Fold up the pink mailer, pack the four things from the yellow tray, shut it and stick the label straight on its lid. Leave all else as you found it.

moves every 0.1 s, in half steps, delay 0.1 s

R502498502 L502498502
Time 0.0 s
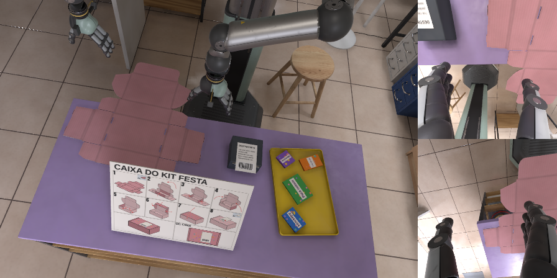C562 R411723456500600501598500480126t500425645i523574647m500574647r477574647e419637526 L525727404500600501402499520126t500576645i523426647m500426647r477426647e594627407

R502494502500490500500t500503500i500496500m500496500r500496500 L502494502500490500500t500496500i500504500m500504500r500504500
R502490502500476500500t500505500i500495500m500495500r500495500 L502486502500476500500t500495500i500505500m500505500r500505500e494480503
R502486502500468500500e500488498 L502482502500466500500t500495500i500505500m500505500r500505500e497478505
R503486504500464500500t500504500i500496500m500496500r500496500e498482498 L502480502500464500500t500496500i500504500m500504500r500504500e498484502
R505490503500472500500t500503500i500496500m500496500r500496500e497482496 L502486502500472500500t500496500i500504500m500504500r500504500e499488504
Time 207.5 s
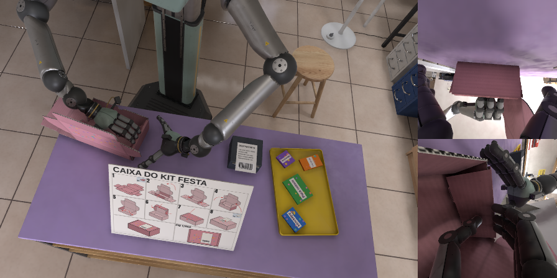C562 R457752376581550469547413482018t500481645i523516646m500517647r477517647e366698465 L472757374420554526469500405126t500602625i523397629m500397628r477400630e573670403

Rt500501500
Rt500501500 L500500500
Rt500501500
Rt500499500i500495499r500499499
Rt500499500
Rt500499500
Rt500501500
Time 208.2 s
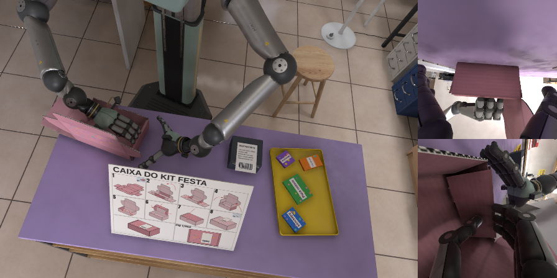C562 R457752376581550469547413482018t500481645i523516647m500517647r477517646e366698465 L472757374420554526469500405126t500602625i523397629m500397628r477400630e573671403

Rt500501500m500498499 L487500507500498500500
L465502517500496500500
Ri500495499 L451504522500496500500t500497503i500504503m500504503r500504503
Rm500497499 L451502520t500494506i500508505m500508505r500508505
Rt500499500 L460498514t500490509i500511507m500511507r500511507
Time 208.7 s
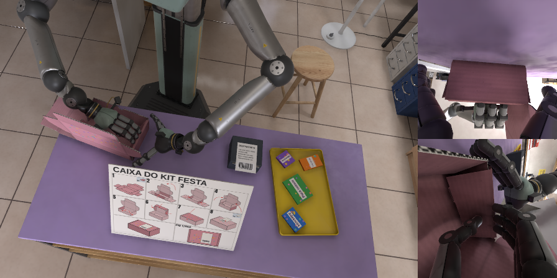C562 R457752376581550469547413482018t500482645i523517647m500518647r477517646e366698465 L464758377419554524471500404126t500601626i523399630m500399630r477401631e571672402

L475498509t500488509i500512507m500512507r500512507
L487498505t500488509i500511507m500511507r500498498
Rm500497499 Lt500501500i500510507m500510507r500495497
Rm500497499 Li500510507m500510507
Rt500501501i500496499 Lt500502498i500511506m500500499
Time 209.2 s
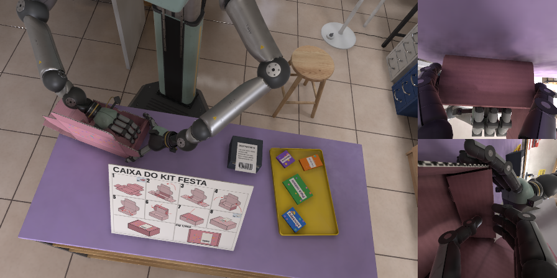C562 R457752376581550469547413482018t500481645i523516646m500517646r477516646e366698465 L460758378419554524472500404126t500595632i523417642m500413639r477404633e569674401

Rr500500501 L496500503t500488507i500503501m500504502r500505503
Rt500501500i500497499 Lt500478512i500505501m500508503r500510506
Rr500501501 Lt500471514i500510503m500513506r500513507
Lt500474512i500512504m500514506r500509505
Rm500497500 Li500514505m500515506
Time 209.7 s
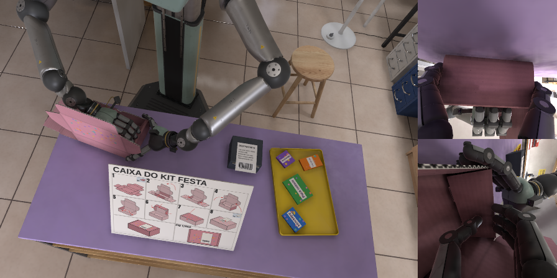C562 R456752376581550469547413482018t500481645i523516646m500517646r477516646e366698465 L460758378419554523472500404126t500586637i523420642m500415639r477412637e569674401

Li500515506m500514507
Lr500504502
Ri500498499 Lt500490505i500507503m500507503r500502501
Rm500498499 Lt500499500i500500499m500501500r500499500
Lt500497502i500501501m500502501r500501501
Ri500498500 Lt500486507i500507503m500507504r500507504
Rr500501501 Lt500477510i500513505m500513506r500513506
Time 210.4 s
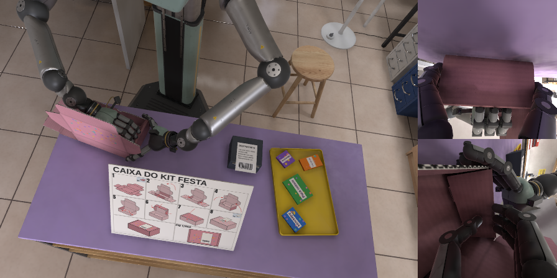C562 R456752376581550468547413482018t500482645i523516646m500517647r477517646e366698466 L460758378419554524472500404126t500588636i523419642m500415639r477410636e569674401

Lt500477510
Li500512505r500509505
Lr500506504
hold
Lr500508504
hold
Ri500498500
hold
Rm500497499r500502501
hold
R504502501500498500500 Lr500506503
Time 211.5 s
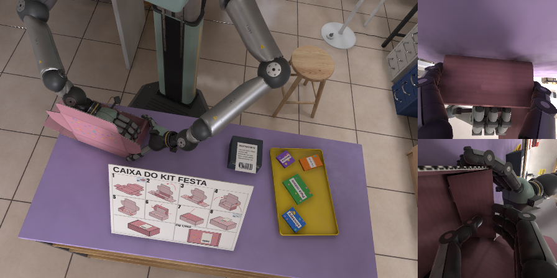C562 R456752376581550469547413482018t500482645i523516647m500517647r477517646e366698466 L460758378419554524472500404126t500586637i523420642m500417640r477414638e569674401

R503496504500496500500i500499500
R505492503500496500500
R507488503499496496500t500501499
R506490501496498491500m500501500r500499500
R506496501493500485500i500501500
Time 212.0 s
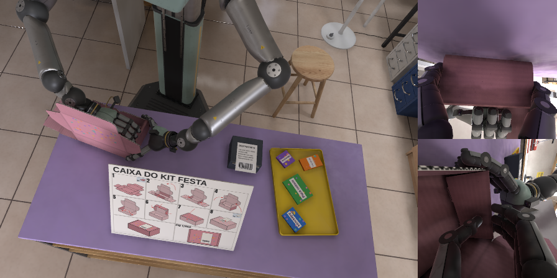C562 R457750376583548471545412484015t500482645i523515646m500514646r477518647e366698465 L460758378419554524472500404126t500586637i523420642m500417640r477414638e569674401

R506500501493500483500m500502501r500499499
R506502501495500485500t500501500i500501500
R506502501496500489500i500501500
hold
hold
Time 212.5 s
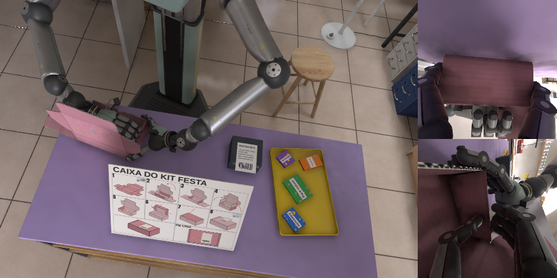C562 R458751376587537469535407487017t500482644i523516646m500517647r477517646e368701467 L460758378419554524472500404126t500586637i523420642m500417640r477414638e569674401

R504498501500500498500
hold
hold
R504498501497500494500t500501501
R504498501496500491500
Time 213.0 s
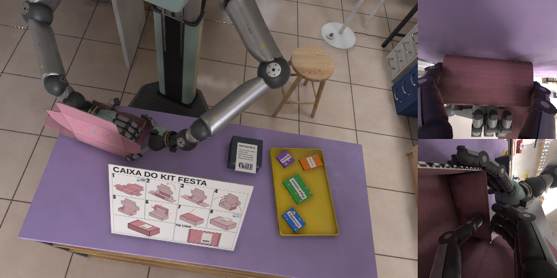C562 R458751376588536469534407488018t500482644i523517647m500517647r477517646e368702467 L460758378419554524472500404126t500586637i523420642m500417640r477414638e569674401

R504500501496500489500
R506500499496500489500
R506498499496500491500
Rt500499500 Li500514505m500512506r500505503
R506496501
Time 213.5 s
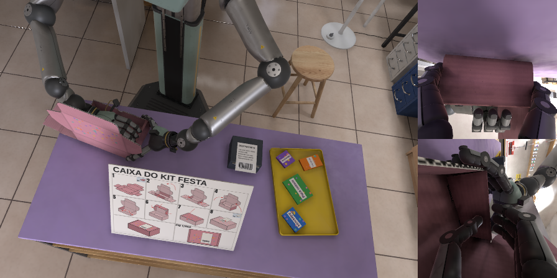C562 R458751376590528468527404490017t500482645i523517647m500517647r477517646e369704468 L460758377419554524472500404126t500586637i523420642m500417640r477414638e569674401

hold
R506498501
R506502501
R506504501
R506506501
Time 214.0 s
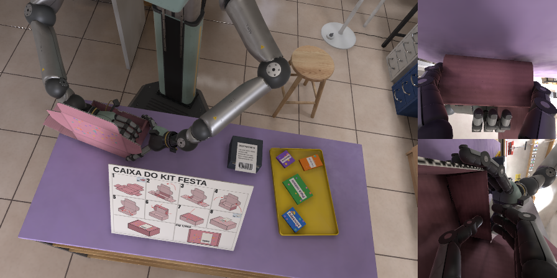C562 R458751376590528468526404490016t500483644i523517647m500517647r477517646e369704468 L460758377419554524472500404126t500586637i523420642m500416640r477414638e569674401

R504508501
R504510501t500497502
R504510501
R504512501t500495503
R506512501t500494503r500499500
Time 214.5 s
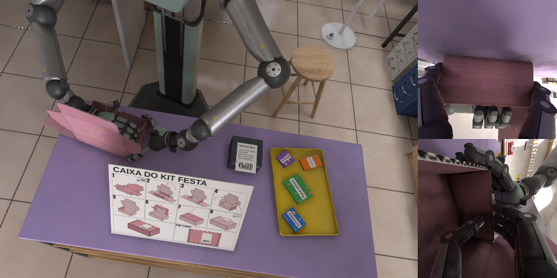C562 R458753376591528468526404491016t500485644i523518647m500518647r477518647e370704468 L460758377419554524472500404126t500586637i523420642m500416640r477414638e569674401

R507512503t500494503i500497500m500497499r500498500
Rt500493503r500497500
Ri500495499m500495498
Rt500493502r500495499
Ri500494498m500494498 Lt500478509i500513505m500513506r500504502
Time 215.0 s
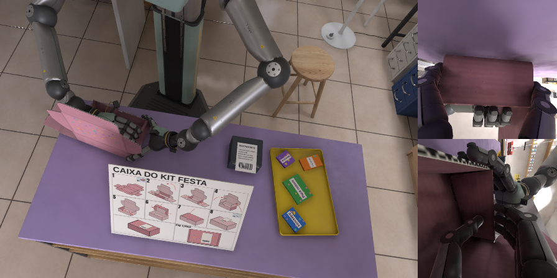C562 R458753376591527467526404491019t500483645i523520648m500520647r477519647e370705468 L460758377419554524472500404126t500586637i523420642m500416640r477414638e569674401

Rt500493502i500493498m500494498r500494499
Ri500493498m500493498
Rt500494501i500493498
Ri500492498m500493498r500494498
Rm500493498r500494498
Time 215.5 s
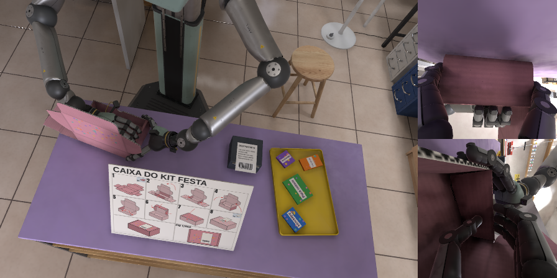C562 R458753376591527467526404491020t500481645i523519647m500518647r477518647e370705468 L460758377419554524472500404126t500586637i523420642m500416640r477414638e569674401

Ri500492498m500493498r500494498
Rt500496501m500493498
R505514503i500494498m500495498
R505516503503500504500t500503499i500496499m500497499r500497499
R505518503t500507498r500496499
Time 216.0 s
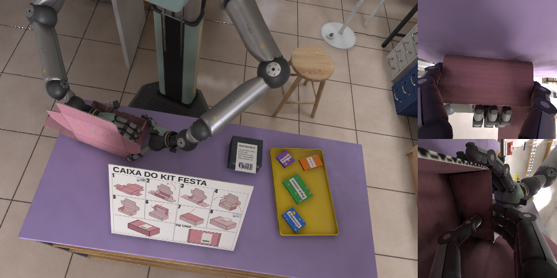C562 R458753376591527468526404491021t500480645i523518647m500518646r477518647e370705468 L460758377419554524472500404126t500586637i523420642m500416640r477414638e569674401

R505518503t500508498m500495499
R505518503t500509497i500493498r500493498
hold
Rt500504498
Rt500502499i500493498r500493498
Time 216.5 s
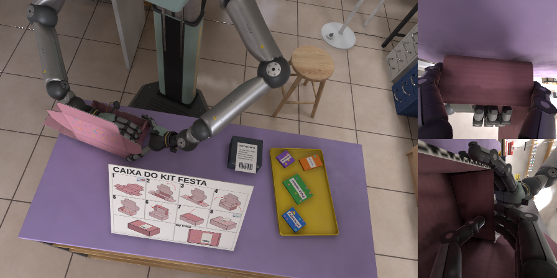C562 R458754376591527468526404491015t500487642i523520647m500520647r477520647e370705468 L460758377419554524472500404126t500586637i523420642m500416640r477414638e569674401

Rm500494498
Rt500500501
hold
R503518504t500501500
hold
R505518503t500499500r500493499
R505520503
